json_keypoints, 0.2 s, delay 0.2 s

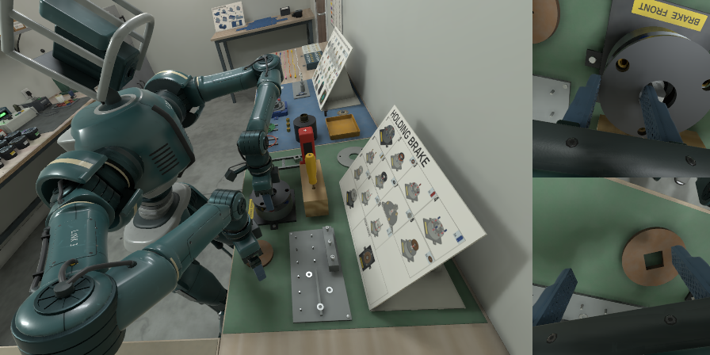R 316 -184 63, -1 2 -100, -59 81 2, 104. L 344 2 81, 1 1 -100, -12 99 0, 45. Base. Camera 526 -527 637, -24 73 -64, 97 14 -20
{"right": {"points": [316.9, -186.2, 182.6, 352.9, -233.6, 61.5, 279.7, -134.0, 63.8]}, "left": {"points": [342.9, 1.7, 200.7, 339.7, 34.5, 80.8, 347.8, -29.9, 80.5]}, "base": [0.0, 0.0, 0.000]}

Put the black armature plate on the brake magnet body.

{"right": {"points": [316.7, -186.2, 182.9, 352.7, -233.7, 61.8, 279.5, -134.1, 64.1]}, "left": {"points": [341.9, 1.3, 199.2, 339.5, 30.7, 79.7, 346.4, -23.8, 78.8]}}
